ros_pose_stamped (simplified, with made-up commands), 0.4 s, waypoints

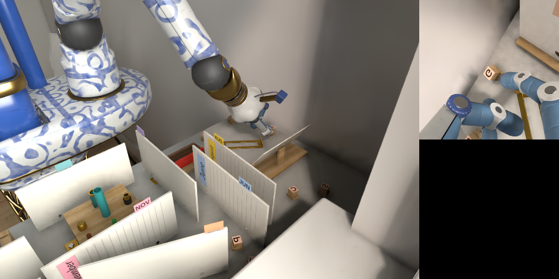R 324 -405 55, 67 -2 -74, -74 2 -67, 32, tips 0 26 109, 20 12 147, -20 12 147. Base. Camera -192 -813 470, 51 63 -59, 76 -65 -5
pose: {position: {x: 0.3242, y: -0.4053, z: 0.0553}, orientation: {x: -0.652, y: 0.668, z: -0.261, w: 0.249}}
gripper: {position: 0.0323}
thumb: {thumb_x: 0.0000, thumb_y: 0.0264, thumb_z: 0.1093}
index: {index_x: 0.0198, index_y: 0.0117, index_z: 0.1471}
middle: {middle_x: -0.0198, middle_y: 0.0117, middle_z: 0.1471}
base: {forward: 0.0000, left: 0.0000, turn_left: 0.000}

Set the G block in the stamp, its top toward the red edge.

pose: {position: {x: 0.3568, y: -0.4062, z: 0.0321}, orientation: {x: -0.647, y: 0.672, z: -0.263, w: 0.247}}
gripper: {position: 0.0319}
thumb: {thumb_x: 0.0000, thumb_y: 0.0263, thumb_z: 0.1084}
index: {index_x: 0.0196, index_y: 0.0117, index_z: 0.1471}
middle: {middle_x: -0.0196, middle_y: 0.0117, middle_z: 0.1471}
base: {forward: -0.0001, left: -0.0001, turn_left: 0.000}
